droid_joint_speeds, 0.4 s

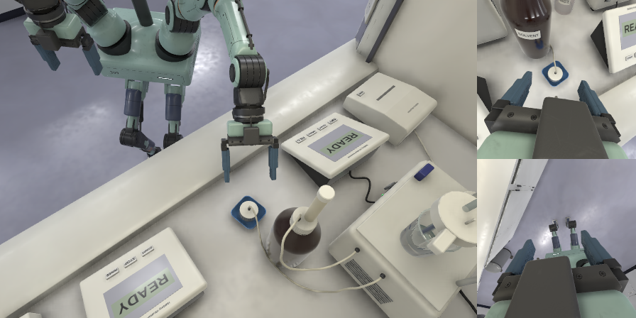R joints -49 35 -14 43 -15 106 31, 362 24 202, 0 0 -100, 0 -100 0, 94. L joints 22 24 6 56 -9 40 -13, 551 465 112, 69 13 -72, 19 -98 0, 94. Torso joints 214. Camera 876 449 709, -52 -2 -85, -11 99 4

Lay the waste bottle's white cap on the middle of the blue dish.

[0.00, 0.00, 0.00, 0.00, 0.00, 0.00, 0.00, 0.00, 0.01, -0.09, 0.00, 0.11, 0.01, -0.02, 0.00, 0.00, 0.000]
